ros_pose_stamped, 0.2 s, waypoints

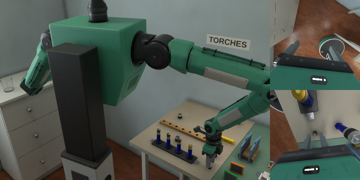R 209 -449 814, 0 0 -100, 98 -22 0, 32. L 453 478 993, 0 0 -100, 0 -100 0, 110. Base. Camera -763 -580 1661, 79 42 -44, 45 -89 -4
right_pose: {position: {x: 0.2088, y: -0.4490, z: 0.8136}, orientation: {x: -0.780, y: -0.625, z: 0.000, w: 0.002}}
right_gripper: {position: 0.0321}
left_pose: {position: {x: 0.4531, y: 0.4781, z: 0.9934}, orientation: {x: 1.000, y: 0.000, z: -0.001, w: 0.000}}
left_gripper: {position: 0.1100}
base: {forward: 0.0000, left: 0.0000, turn_left: 0.000}

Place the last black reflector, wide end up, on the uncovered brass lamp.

right_pose: {position: {x: 0.2084, y: -0.4483, z: 0.7962}, orientation: {x: -0.783, y: -0.623, z: -0.001, w: 0.001}}
right_gripper: {position: 0.0151}
left_pose: {position: {x: 0.4533, y: 0.4786, z: 0.9931}, orientation: {x: 1.000, y: 0.000, z: -0.001, w: 0.000}}
base: {forward: 0.0003, left: 0.0000, turn_left: 0.000}
